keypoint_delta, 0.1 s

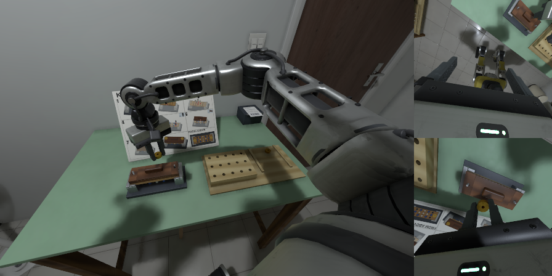R -167 337 329, 0 100 0, -70 0 -71, 25. L -270 64 60, 0 100 0, 86 0 52, 110. Base. Head -31 39. Camera 471, 0 63 78, 100 0 0

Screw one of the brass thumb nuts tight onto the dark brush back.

R446501484477500485519500514 L500500500500500500500501500 B500500500
